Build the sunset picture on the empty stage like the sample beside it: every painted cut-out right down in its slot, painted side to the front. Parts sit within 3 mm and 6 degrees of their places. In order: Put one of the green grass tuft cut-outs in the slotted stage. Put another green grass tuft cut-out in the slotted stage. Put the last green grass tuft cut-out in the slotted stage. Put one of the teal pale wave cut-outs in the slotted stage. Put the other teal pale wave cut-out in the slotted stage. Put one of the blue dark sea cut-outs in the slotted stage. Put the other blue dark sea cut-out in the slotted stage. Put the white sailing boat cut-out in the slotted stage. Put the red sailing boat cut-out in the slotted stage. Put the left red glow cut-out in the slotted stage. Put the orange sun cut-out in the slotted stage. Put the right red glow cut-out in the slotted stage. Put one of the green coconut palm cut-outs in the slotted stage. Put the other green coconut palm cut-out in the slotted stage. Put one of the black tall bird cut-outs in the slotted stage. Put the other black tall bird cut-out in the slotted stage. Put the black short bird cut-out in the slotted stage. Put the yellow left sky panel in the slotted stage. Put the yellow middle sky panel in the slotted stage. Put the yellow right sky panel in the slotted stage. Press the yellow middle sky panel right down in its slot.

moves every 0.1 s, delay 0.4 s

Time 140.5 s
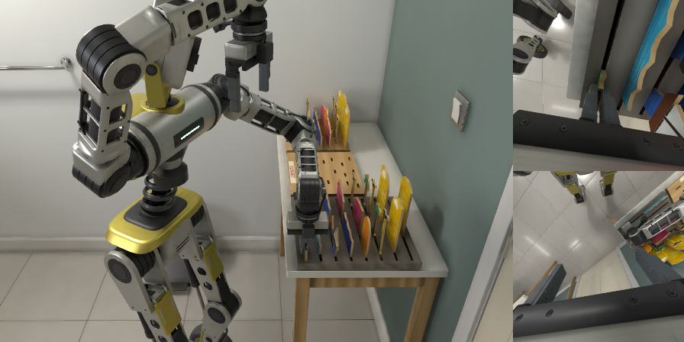C533 R493598466500600500546500589110e441560419 L530727491500600500600500501005e528665563

L501475517
L502478531
L502482543500500500500
L502485551
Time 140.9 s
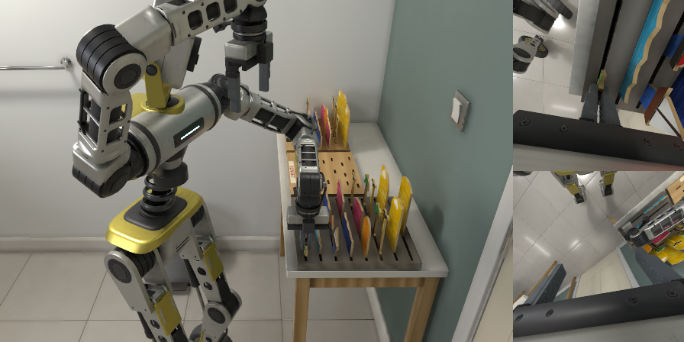C533 R493598466500600500546500589110e441560419 L530721492500600500600500501005e529663564

L503488554
L503490555
L503495555
L503499556
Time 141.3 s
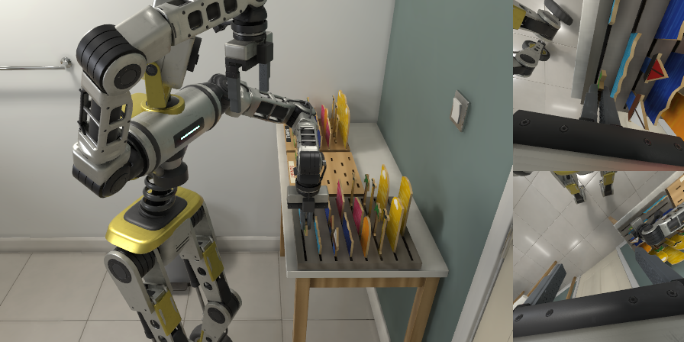C533 R493598466500600500546500589110e441560419 L530711504500600500600500501005e527656576

L503501556
L503502557
L503502557
L503504556e469462512
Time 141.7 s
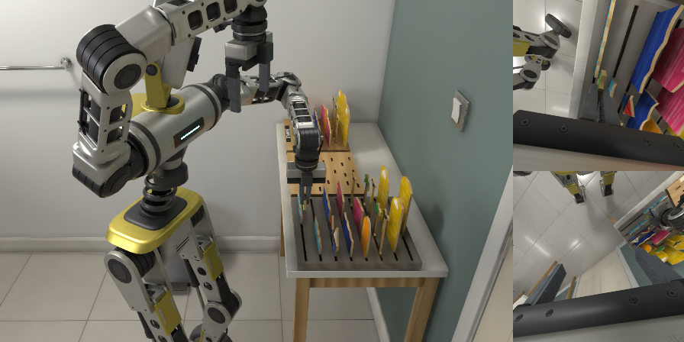C533 R493598466500600500546500589110e441560419 L531707527500600500600500501005e516640597

L503512552e477474507
L503521548e487485503
L502525538
L502523527
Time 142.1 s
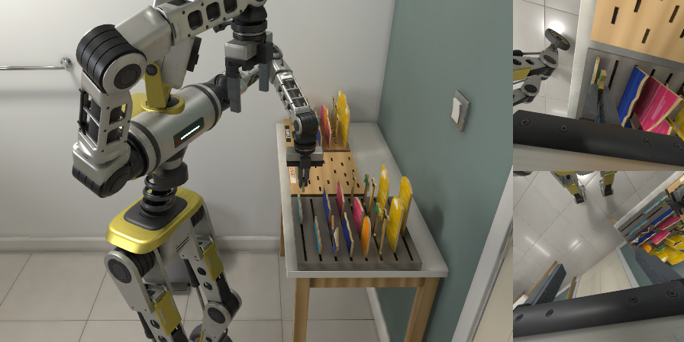C533 R493598466500600500546500589110e441560419 L531708552500600500600500501005e501620608

L501519516
L500514508
L500507503
L500502500
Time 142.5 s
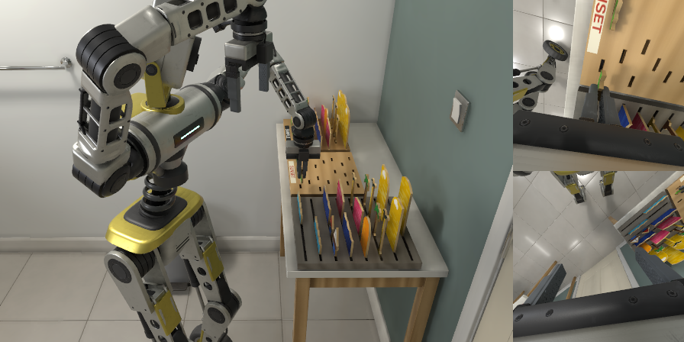C533 R493598466500600500546500589110e441560419 L532716572500600500600500501005e494612610

hold
hold
L500500500
L500501500
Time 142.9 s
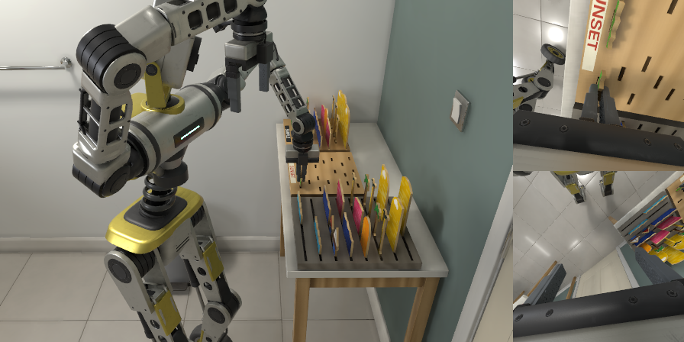C533 R493598466500600500546500589110e441560419 L532722577500600500600500501005e496614610

L500503500
L500505499
L500506499
L500506500
L500506500
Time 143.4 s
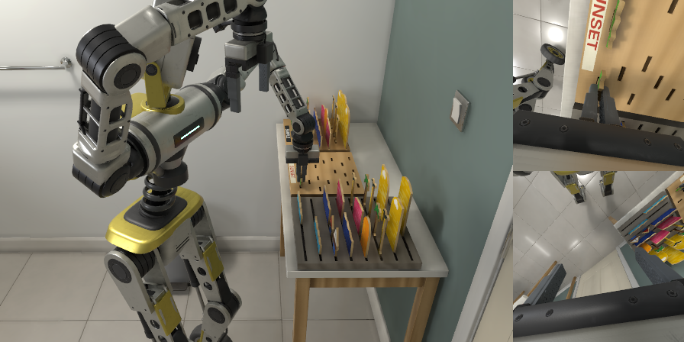C533 R493598466500600500546500589110e441560419 L532722577500600500600500501005e496614610

L500506500
L500506500
L500505500
L500503500
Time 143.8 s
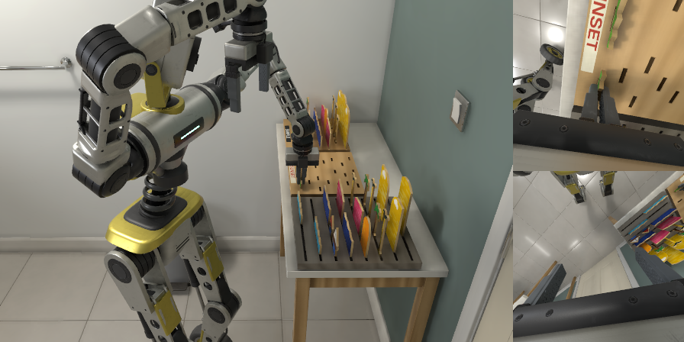C533 R493598466500600500546500589110e441560419 L532725577500600500600500501005e497615609

L500501500500500500514
L500501500
hold
hold
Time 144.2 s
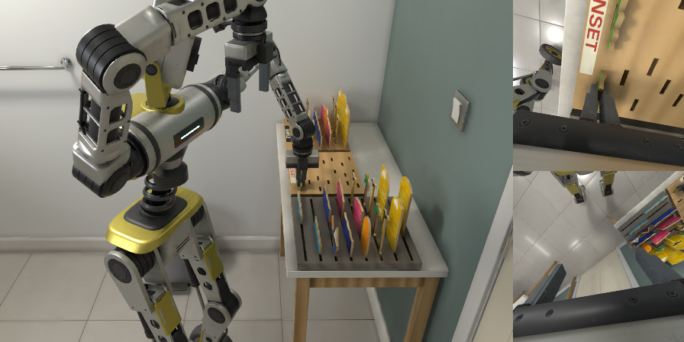C533 R493598466500600500546500589110e441560419 L532727577500600500600500501005e498617609

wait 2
L500493500
L500485499
L500477495
L499474488
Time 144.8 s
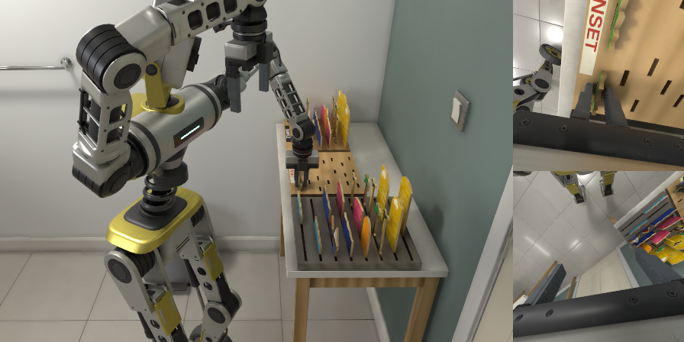C533 R493598466500600500546500589110e441560419 L532727577500600500600500501019e498617609

L497480475
L496489461
L495495451
L495496448
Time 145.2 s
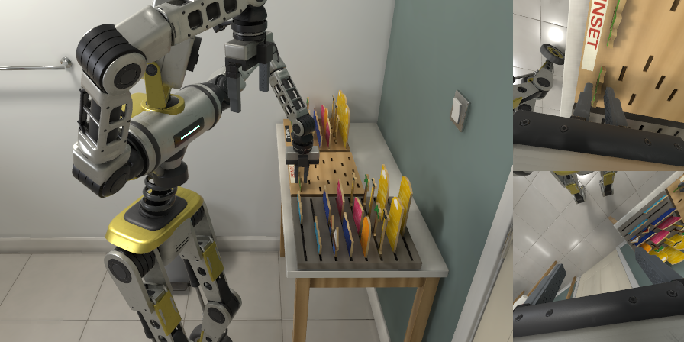C533 R493598466500600500546500589110e441560419 L532721576500600500600500501019e496614609

L495497452
L495500459
L497506471
L499509484
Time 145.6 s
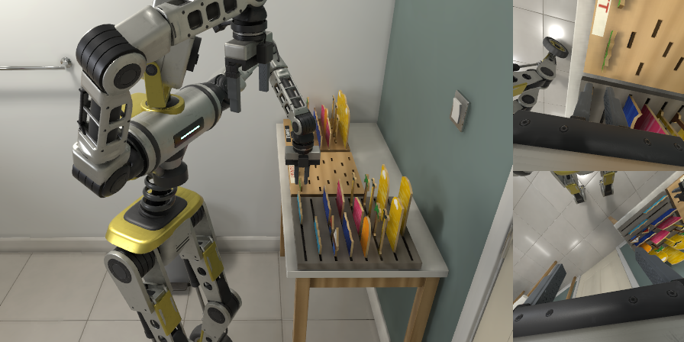C533 R493598466500600500546500589110e441560419 L531715561500600500600500501019e499618609

L499507494
hold
hold
L500500500
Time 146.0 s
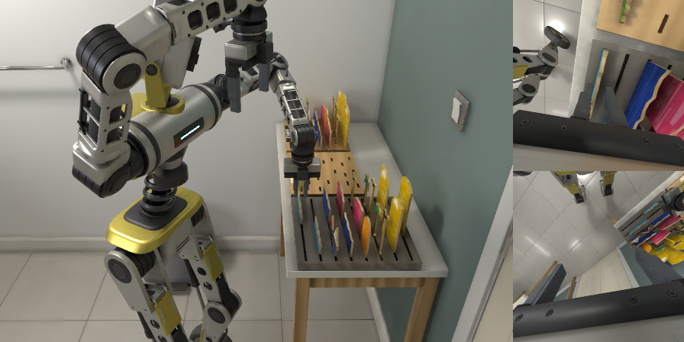C533 R493598466500600500546500589110e441560419 L529715543500600500600500501019e508630605

L500501500
L500505500
L500510500
L500517500
L500521500
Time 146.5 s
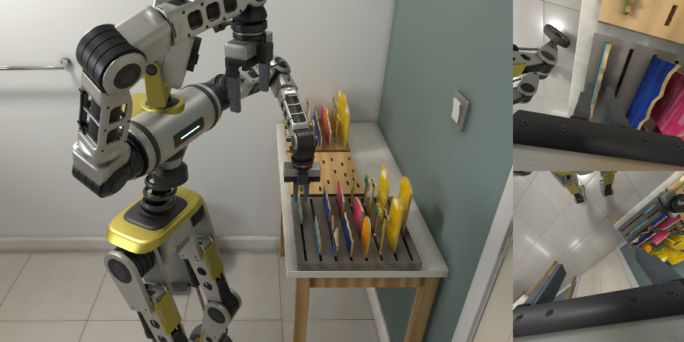C533 R493598466500600500546500589110e441560419 L529717541500600500600500501019e509632604

L500517500
L500511500
L500505500
hold
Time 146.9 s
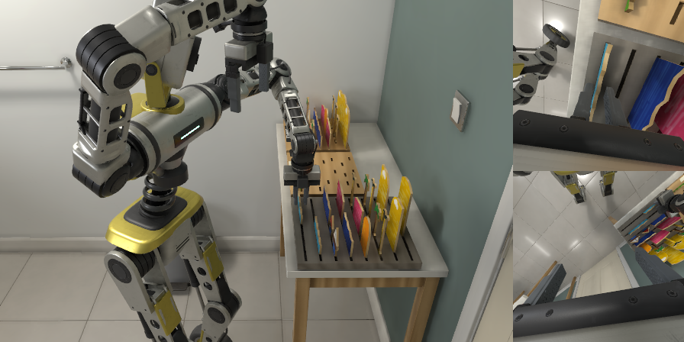C533 R493598466500600500546500589110e441560419 L529722541500600500600500501019e509635603

L500500500
L500500500499500500481
hold
hold
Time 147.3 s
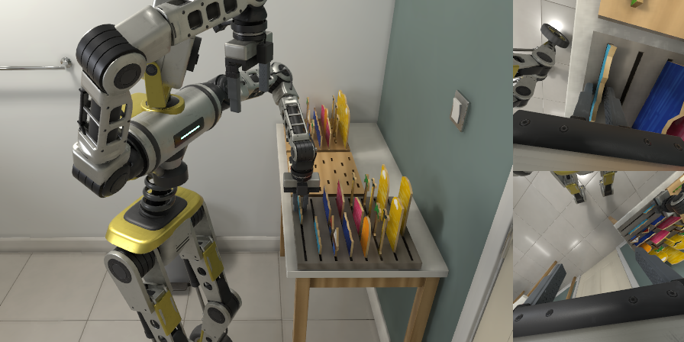C533 R493598466500600500546500589110e441560419 L529727541500600500600500501019e510637602

hold
L500496500
L500490500
L500482501
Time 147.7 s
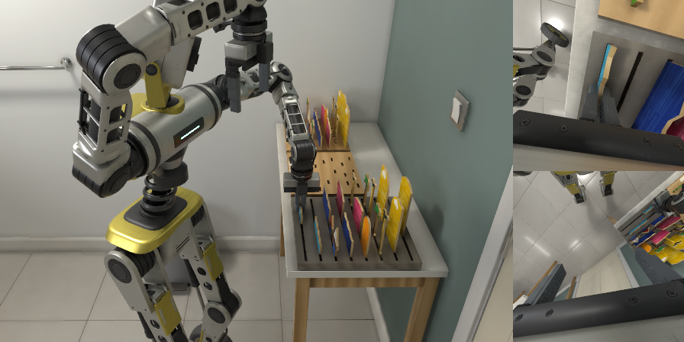C533 R493598466500600500546500589110e441560419 L529727541500600499600500501005e510637602

L501475503501500500500
L503474512
L504478527
L506482540
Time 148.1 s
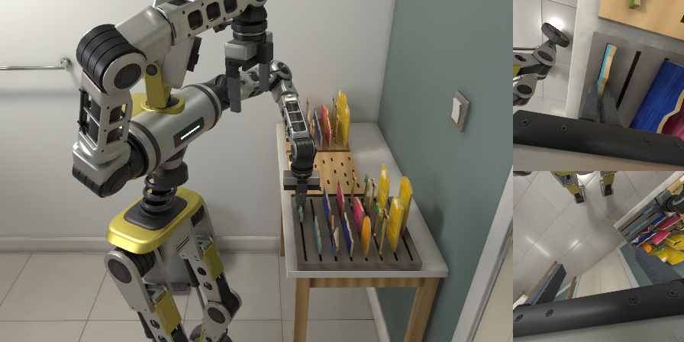C533 R493598466500600500546500589110e441560419 L529724541500600499600500501006e510636602

L508485549e469461514
L509488553
L510490554
L509496555
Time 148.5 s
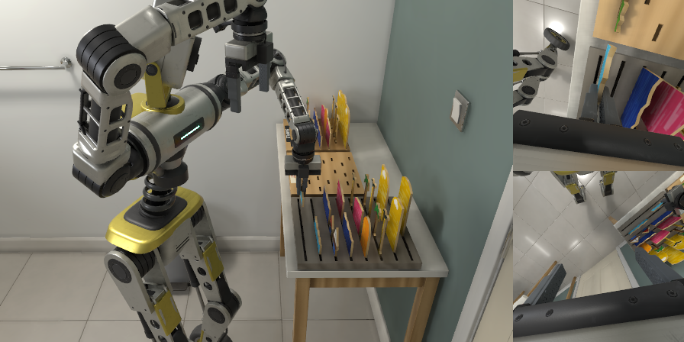C533 R493598466500600500546500589110e441560419 L530714550500600500600500501006e505626606

L510502555
L509507555
L509511555
L509514554
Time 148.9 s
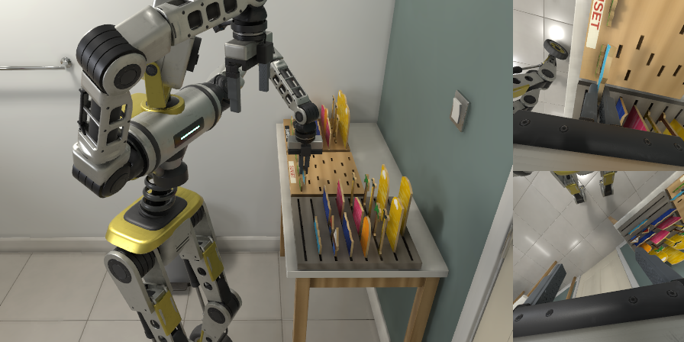C533 R493598466500600500546500589110e441560419 L534709572500600500600500501006e492611610

L509515552
L508514547
L507514538
L505513527
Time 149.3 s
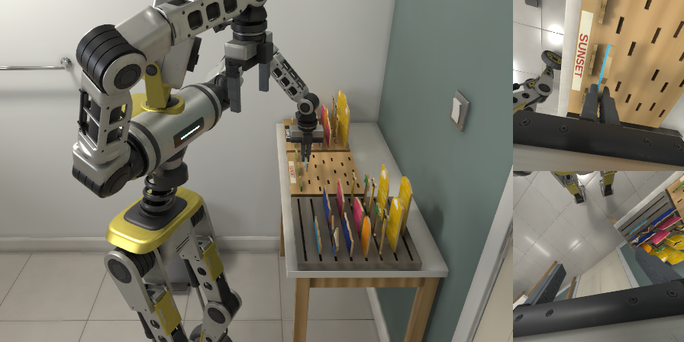C533 R493598466500600500546500589110e441560419 L537712597500600500600500502006e488606610

L502513515
L501509506
L501504501
hold
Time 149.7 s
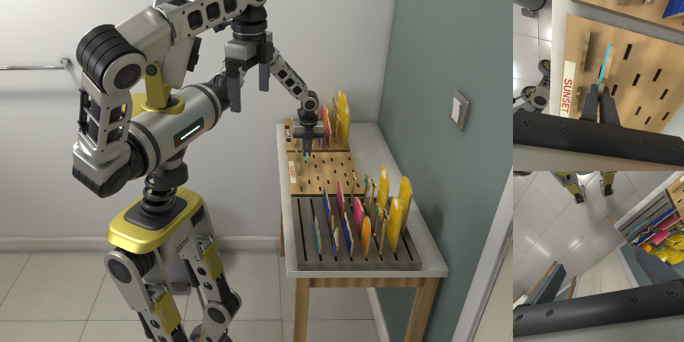C533 R493598466500600500546500589110e441560419 L540719615500600500600500501006e490611611

hold
L499501500
L499502500
L499504500
L500505500
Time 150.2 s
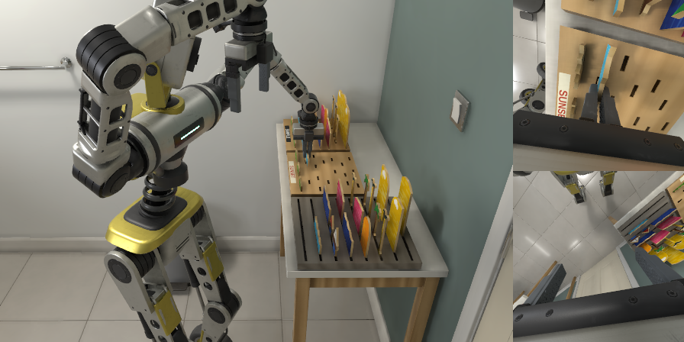C533 R493598466500600500546500589110e441560419 L541722618500600500600500501006e492614611

L500506500
L500506500
L500505500
L500505500
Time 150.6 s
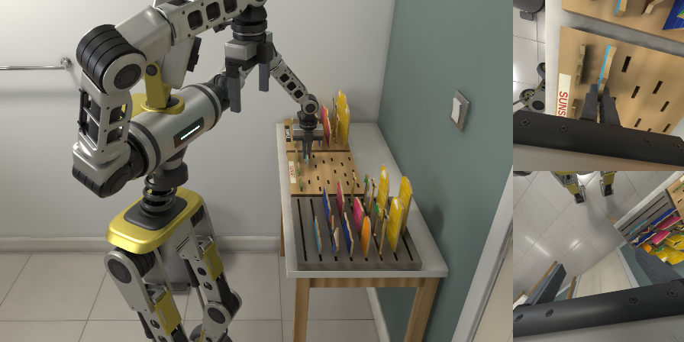C533 R493598466500600500546500589110e441560419 L540723618500600500600500501006e492614611

L500506500
L500505500
hold
L500502500500500500513
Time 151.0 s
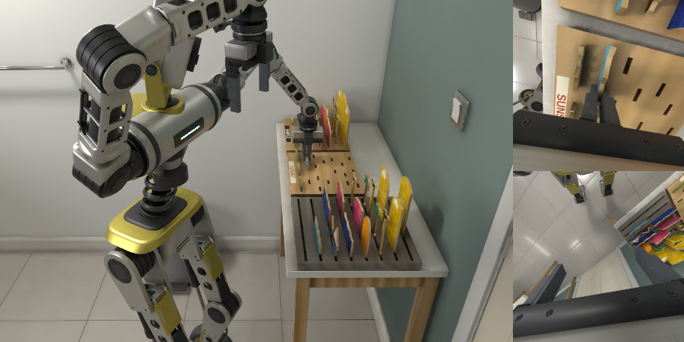C533 R493598466500600500546500589110e441560419 L540726618500600500600500501006e494616611

hold
hold
L500499500
hold
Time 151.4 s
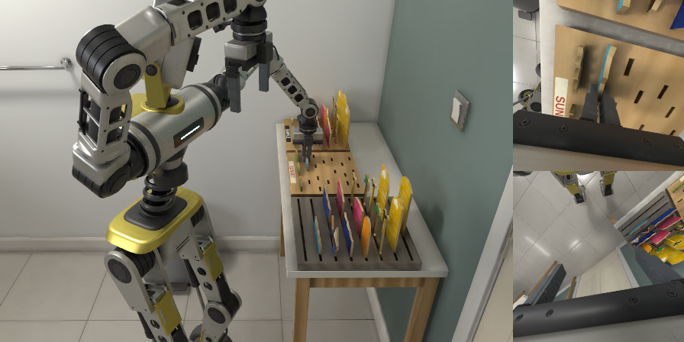C533 R493598466500600500546500589110e441560419 L540727618500600500600500501007e494617610

hold
hold
L500493499
L500484498
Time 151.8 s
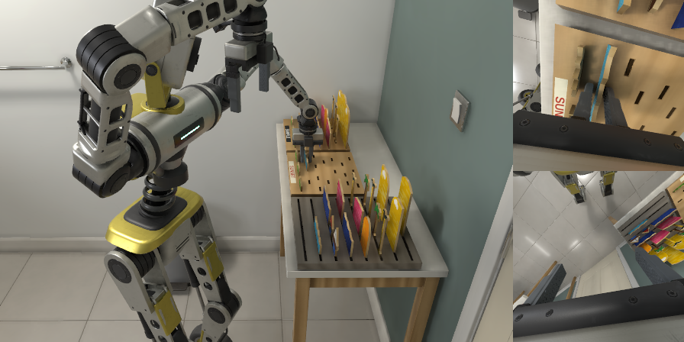C533 R493598466500600500546500589110e441560419 L540727618500600500600500501019e495617610

L500476493
L500473485
L499481471
L499491458e497496500
L499497449
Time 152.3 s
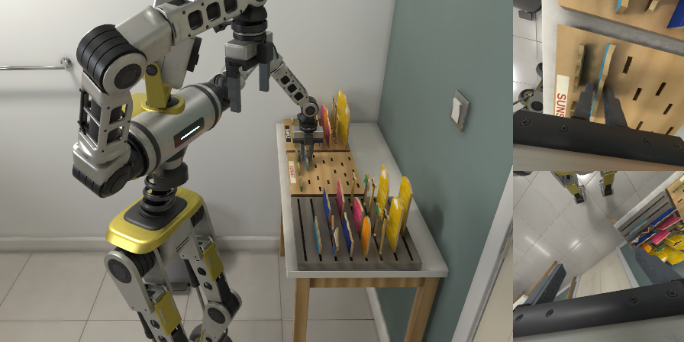C533 R493598466500600500546500589110e441560419 L540724618500600500600500501019e493615611

L499498445499500500500
L498499444
L499499443
L499499444
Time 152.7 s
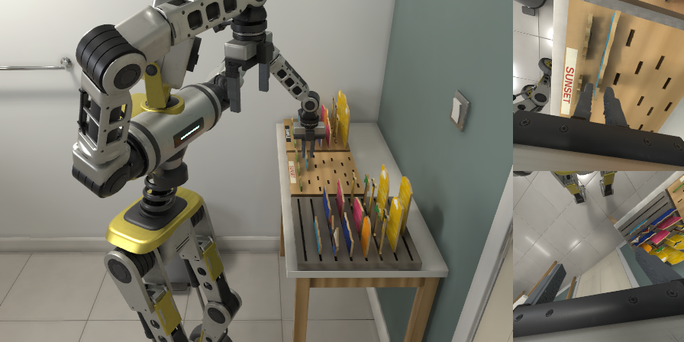C533 R493598466500600500546500589110e441560419 L540716606500600500600500501019e490610611

L498499444
L498499444
L499499444
L499499444
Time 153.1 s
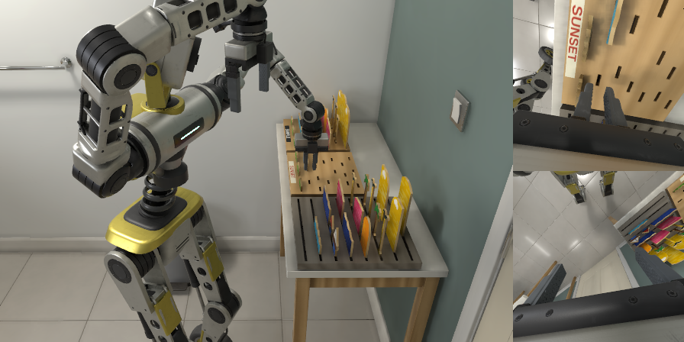C533 R493598466500600500546500589110e441560419 L540715582500600500600500501019e494613610

L499499444
L499499444
L499499444e530535470
L499499444
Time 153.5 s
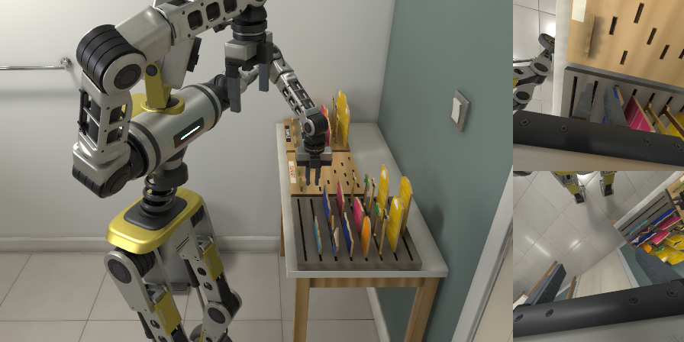C533 R493598466500600500546500589110e441560419 L540714557500600500600500501019e503623607

L499499445
L498500450
L498502457
L499507471
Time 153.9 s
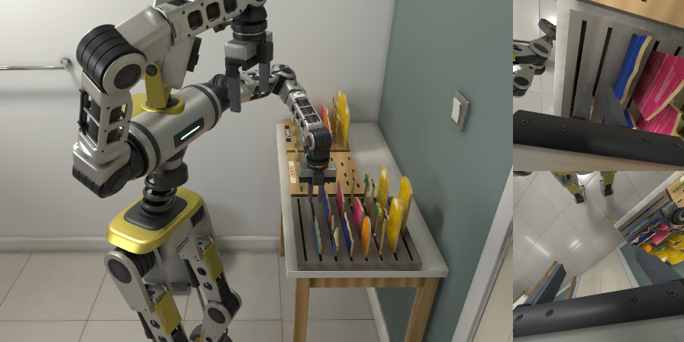C533 R493598466500600500546500589110e441560419 L540714533500600500600500501019e515639598

L500511484
L500508494
hold
hold
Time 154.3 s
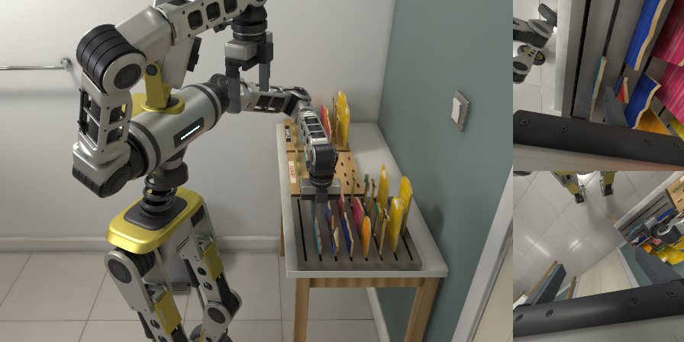C533 R493598466500600500546500589110e441560419 L540714511500600500600500501019e526651582

hold
L500505500
L500511501
L500517501
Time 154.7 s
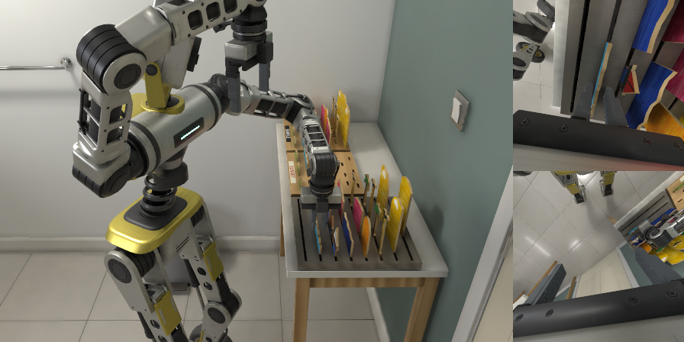C533 R493598466500600500546500589110e441560419 L540717507500600500600500501019e527654577

L500521500500501500500
L500518499
L500512500
hold
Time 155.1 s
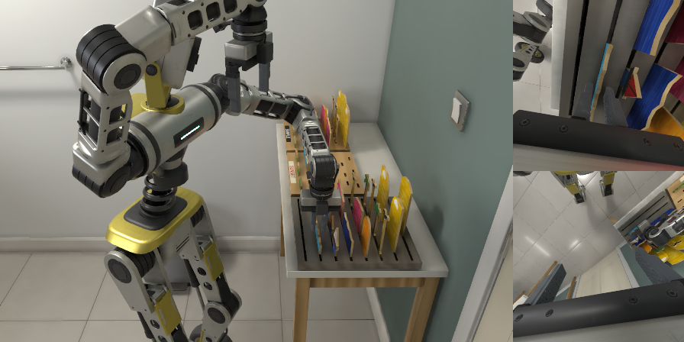C533 R493598466500600500546500589110e441560419 L540720507500600500600500501019e527655578

L500501500
hold
L500500500500500500481
hold
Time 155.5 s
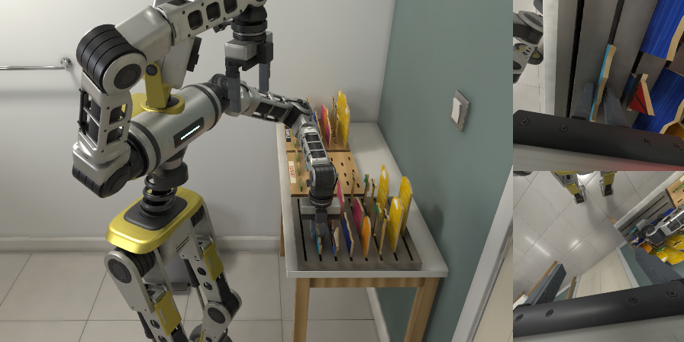C533 R493598466500600500546500589110e441560419 L540727507500600500600500500019e526658577

hold
L500500500
L500496500
L500490500
L500482500
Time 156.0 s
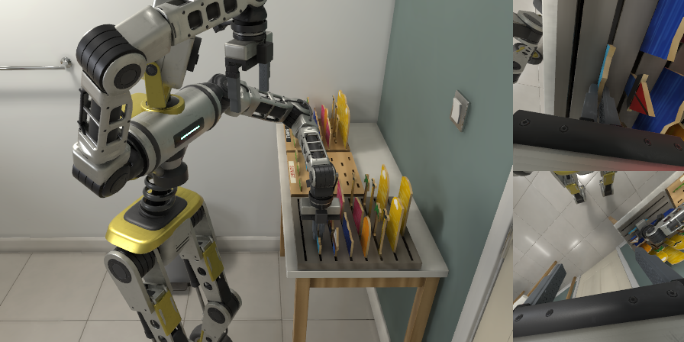C533 R493598466500600500546500589110e441560419 L540727507500600500600500500005e526658576

L500475502
L501475509
L501483522
L501491535
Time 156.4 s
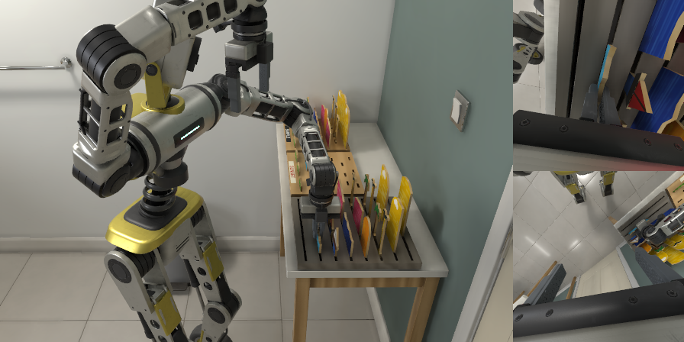C533 R493598466500600500546500589110e441560419 L540725507500600500600500500006e526657577

L501497547
L502500553
L502501555
L502502556
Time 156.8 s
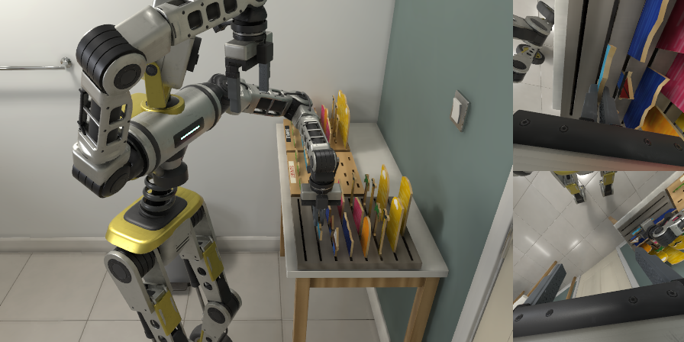C533 R493598466500600500546500589110e441560419 L540716512500600500600500500006e525652582

L501502556
L501502556
L502502556
L502502556
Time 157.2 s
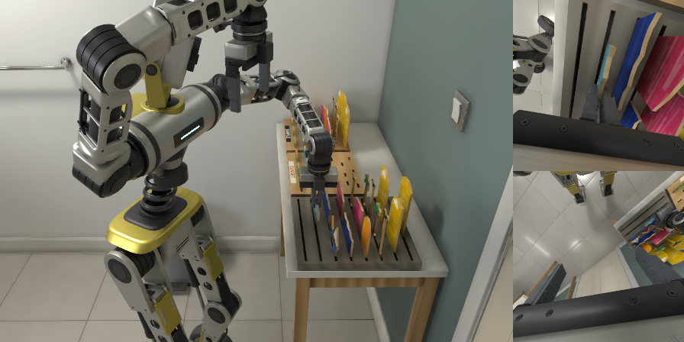C533 R493598466500600500546500589110e441560419 L541715533500600499600500501006e515640598

L502503555
L501505550e483482506
L501508541
L502510528501500500500
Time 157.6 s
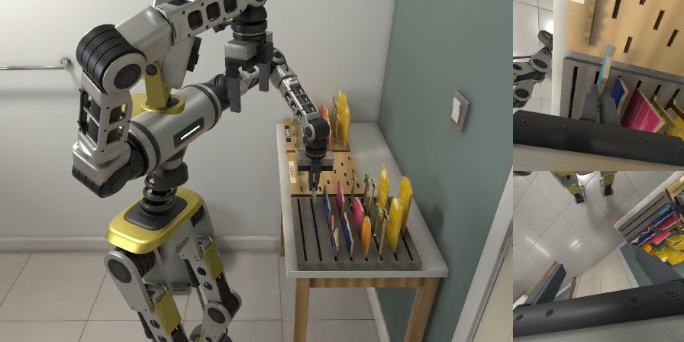C533 R493598466500600500546500589110e441560419 L541716558500600499600500500006e503624607

L500511516
L500509506
L500504502
hold
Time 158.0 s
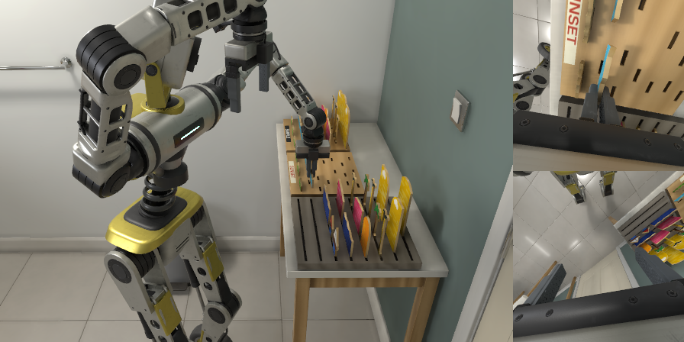C533 R493598466500600500546500589110e441560419 L541718579500600499600500501006e496615610

hold
hold
L500501499
L500502499
